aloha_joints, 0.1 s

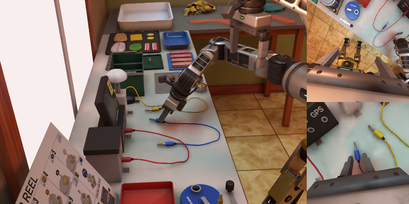R joints 88 79 -91 119 -122 85 -93, 432 -414 29, 35 -35 -87, -71 -70 0, 30. L joints 154 -7 -114 50 158 -111 56, 338 -47 398, 0 0 -100, 0 -100 0, 110. Torso joints 323. Base. Camera 909 698 769, -32 -81 -49, -92 39 -4
[2.687, -0.124, -1.984, 0.876, 2.749, -1.935, 0.983, 1.00, 1.540, 1.378, -1.597, 2.078, -2.125, 1.491, -1.618, 0.27, 0.323, 0.000, 0.000, 0.000]

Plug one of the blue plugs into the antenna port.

[2.687, -0.124, -1.984, 0.876, 2.749, -1.935, 0.983, 1.00, 1.513, 1.371, -1.609, 2.050, -2.149, 1.452, -1.618, 0.27, 0.323, 0.000, 0.000, 0.000]
